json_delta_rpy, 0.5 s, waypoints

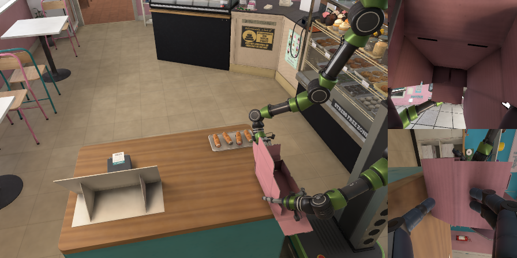R 444 -165 71, 0 99 -13, -6 13 99, 55, tips 0 -37 145, 12 35 146, -12 35 147. L 455 84 47, -4 -81 -59, 100 -1 -5, 126, tips 0 90 135, 12 -99 131, -12 -93 135. Base. Camera 943 877 1123, -9 -78 -62, -99 15 -4

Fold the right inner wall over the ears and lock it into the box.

{"right": {"position": {"x": -0.2, "y": 21.7, "z": 12.1}, "rotation": {"roll": -5.2, "pitch": -0.2, "yaw": -0.6}, "thumb": {"thumb_x": 0.0, "thumb_y": -0.1, "thumb_z": -0.1}, "index": {"index_x": 0.0, "index_y": 0.1, "index_z": 0.1}, "middle": {"middle_x": 0.0, "middle_y": -0.5, "middle_z": 0.1}}, "left": {"position": {"x": -0.6, "y": -0.4, "z": -2.4}, "rotation": {"roll": -0.3, "pitch": -0.4, "yaw": -0.1}, "thumb": {"thumb_x": 0.0, "thumb_y": -1.0, "thumb_z": 0.7}, "index": {"index_x": 0.0, "index_y": 0.1, "index_z": 0.3}, "middle": {"middle_x": 0.0, "middle_y": 2.2, "middle_z": 1.4}}, "base": {"forward": 0.1, "left": 0.0, "turn_left": 0.0}}
